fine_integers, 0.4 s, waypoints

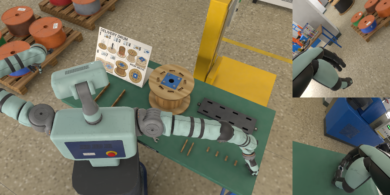R -80 -777 -4, -2 -1 -100, -94 -34 2, 3, tips 15 27 89, 15 49 91, 6 37 60. L 397 375 349, 0 0 -100, -41 -91 0, 27, tips 13 -20 104, 18 -59 105, 3 -59 105. Base. Camera -466 -208 1289, 57 -1 -82, -3 -100 -1
-8042,-77746,-354,25533,-17973,-187,346,1506,2701,8918,1545,4914,9054,559,3701,5958,39737,37484,34871,-30715,6562,-55,2651,1263,-1999,10396,1783,-5891,10513,334,-5930,10513,0,0,0

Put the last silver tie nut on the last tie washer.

-8093,-77855,-214,25533,-17971,-185,0,1571,3195,8737,1657,4292,8873,560,3705,5562,39809,37578,34837,-30872,6541,-37,2657,1283,-2086,10397,1781,-5893,10511,337,-5879,10508,-2,-1,-2
